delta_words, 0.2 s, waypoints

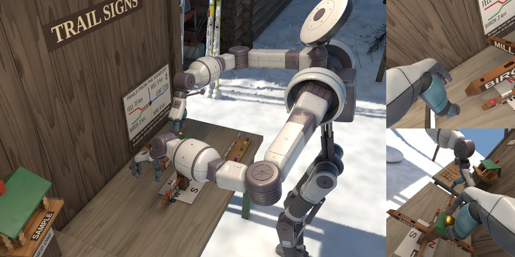R -97 983 1441, -1 100 -2, -43 -2 -90, 19, tips 16 30 153, 30 83 155, 9 55 87. L -234 1063 1219, -1 100 -1, 90 0 -43, 74, tips 21 -11 153, 30 -105 154, 6 -105 155. Base. Camera 1347, -2 56 83, 100 3 0

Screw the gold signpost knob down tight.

R right 0 close 13t484510500i514491500m500500500 L right 0 open 1t500501500i500500500m500500500 B500500500
